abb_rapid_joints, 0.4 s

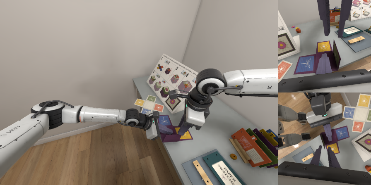R joints 113 39 -116 117 -78 73 -3, 389 -154 908, -1 0 -100, 97 -26 -1, 26. L joints 65 25 -96 100 -115 26 -1, 423 -128 805, 15 -77 -62, -98 -19 1, 0. Torso joints 336. Base. Camera 154 11 1314, 75 10 -65, 13 -99 0
T_ROB_R: MoveAbsJ [113.2,39.1,-115.9,117.2,-77.9,72.7,-3.2], vmax, fine, tool0;
T_ROB_R: g_MoveTo 26.0;
T_ROB_L: MoveAbsJ [64.6,25.1,-95.9,99.8,-115.2,26.2,-0.7], vmax, fine, tool0;
T_ROB_L: g_MoveTo 0.0;
Set_torso [336.2];
Set_base [0.0,0.0,0.0];

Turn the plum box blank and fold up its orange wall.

T_ROB_R: MoveAbsJ [114.7,38.5,-117.6,115.9,-76.6,71.4,24.8], vmax, fine, tool0;
T_ROB_L: MoveAbsJ [64.5,24.9,-95.9,99.6,-115.2,26.2,-0.7], vmax, fine, tool0;
